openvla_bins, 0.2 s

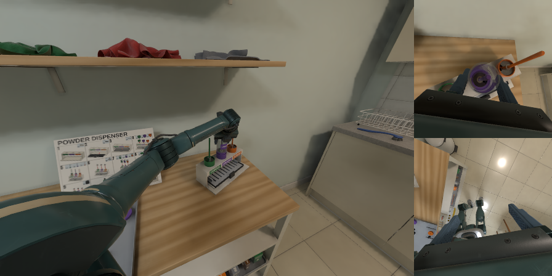R 422 17 92, 0 89 45, 83 25 -50, 110. L 80 19 743, -8 48 88, 99 -7 13, 57. Base. Head 34 27. Camera 553, 0 -89 -45

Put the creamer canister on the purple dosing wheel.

128 128 128 128 128 128 255 128 131 129 128 128 128 122 128 128 128 128 128
